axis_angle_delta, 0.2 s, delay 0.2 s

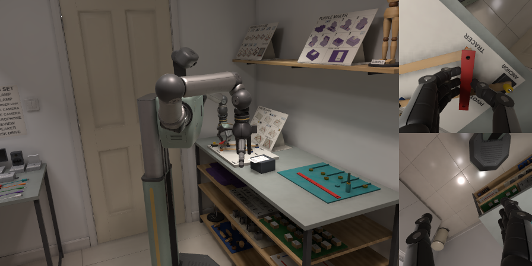R 378 -346 351, 0 -1 -100, 0 100 -1, 126, tips 0 -75 145, 23 74 147, 0 74 147, -23 74 147. L 168 723 84, 3 -3 -100, -91 40 -4, 16, tips 0 18 144, 23 -16 146, 0 -16 146, -23 -16 146. Base. Camera 465 -1568 800, -20 94 -27, 98 19 -5

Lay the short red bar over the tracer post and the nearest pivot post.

right position: 0.0 0.0 0.0
left position: -0.1 0.0 -0.8; rotation: -0.05 0.01 1.00 1.7; gripper: 0.2; thumb: 0.0 -1.9 -0.8; index: 0.0 1.1 -0.5; middle: 0.0 1.1 -0.4; ring: 0.0 1.2 -0.4
base: 0.0 0.0 0.0
